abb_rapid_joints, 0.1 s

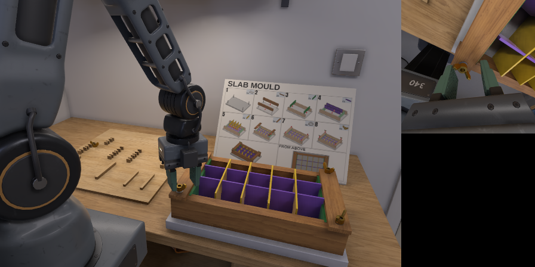R joints 27 9 140 0 30 -66, 316 -130 126, 0 0 -100, 64 -77 0, 42. Torso joints 578. Base. Camera -173 -314 463, 88 26 -39, 29 -96 1
MoveAbsJ [26.7,9.1,140.4,-0.2,30.4,-66.3], vmax, fine, tool0;
g_MoveTo 42.1;
Set_torso [578.3];
Set_base [0.0,0.0,0.0];

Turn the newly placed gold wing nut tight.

MoveAbsJ [22.5,12.0,136.2,0.3,31.7,-65.8], vmax, fine, tool0;
Set_base [0.1,0.0,0.0];
